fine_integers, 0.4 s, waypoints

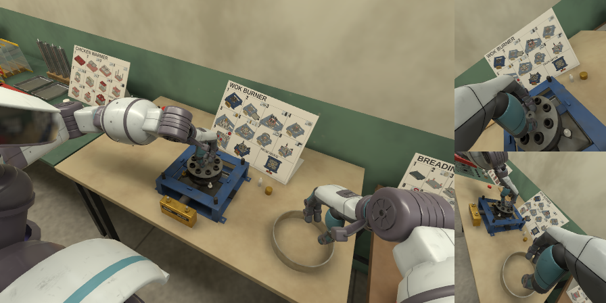R 505 -430 240, 0 0 -100, 81 58 0, 36, tips 21 30 153, 33 87 155, 9 86 154. L 648 -19 136, 0 0 -100, -100 3 0, 15, tips 22 -39 153, 34 -74 154, 9 -76 154. Base. Camera 102 -351 768, 67 30 -68, 46 -88 6
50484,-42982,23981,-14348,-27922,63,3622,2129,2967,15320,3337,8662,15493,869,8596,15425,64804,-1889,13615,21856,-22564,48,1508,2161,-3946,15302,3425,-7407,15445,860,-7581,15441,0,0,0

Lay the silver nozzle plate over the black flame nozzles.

50460,-42983,24003,-14350,-27925,60,3657,2147,2931,15324,3335,8695,15460,870,8637,15432,64734,-1866,13008,21765,-22678,177,43,2178,-5884,14708,3271,-6688,15216,789,-6413,14944,-2,7,-2
